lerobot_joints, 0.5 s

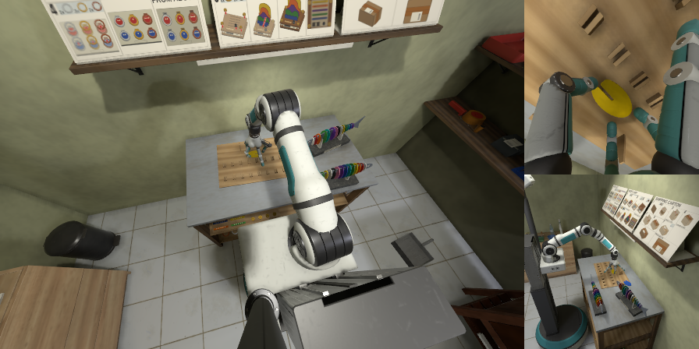R joints -4 62 78 0 41 -77, 681 46 31, 0 0 -100, 16 99 0, 76, tips 0 -46 146, 113 -37 129, 27 37 146, -27 37 147, -113 -37 129. Torso joints 766. Base. Head -14 59. Camera 9 171 897, 50 -12 -86, -24 -97 0
{"j1.pos": -4.2, "j2.pos": 61.6, "j3.pos": 77.9, "j4.pos": 0.0, "j5.pos": 40.5, "j6.pos": -76.6, "grip.pos": 48, "thumb_x.pos": 0.0, "thumb_y.pos": -46.0, "thumb_z.pos": 146.4, "index_x.pos": 113.2, "index_y.pos": -36.5, "index_z.pos": 128.9, "middle_x.pos": 27.1, "middle_y.pos": 37.2, "middle_z.pos": 146.5, "ring_x.pos": -26.6, "ring_y.pos": 37.1, "ring_z.pos": 146.8, "little_x.pos": -112.7, "little_y.pos": -36.7, "little_z.pos": 129.2, "t1.pos": 766.3, "forward.pos": 0.0, "left.pos": 0.0, "turn_left.pos": 0.0, "pan.pos": -13.9, "tilt.pos": 59.2}

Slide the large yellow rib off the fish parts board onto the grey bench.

{"j1.pos": -4.7, "j2.pos": 63.2, "j3.pos": 76.9, "j4.pos": 0.0, "j5.pos": 39.9, "j6.pos": -78.5, "grip.pos": 48, "thumb_x.pos": 0.0, "thumb_y.pos": -46.1, "thumb_z.pos": 146.7, "index_x.pos": 113.8, "index_y.pos": -36.6, "index_z.pos": 129.1, "middle_x.pos": 27.1, "middle_y.pos": 37.6, "middle_z.pos": 146.4, "ring_x.pos": -27.1, "ring_y.pos": 37.0, "ring_z.pos": 146.7, "little_x.pos": -112.5, "little_y.pos": -37.0, "little_z.pos": 129.4, "t1.pos": 766.3, "forward.pos": 0.0, "left.pos": 0.0, "turn_left.pos": 0.0, "pan.pos": -13.9, "tilt.pos": 59.1}
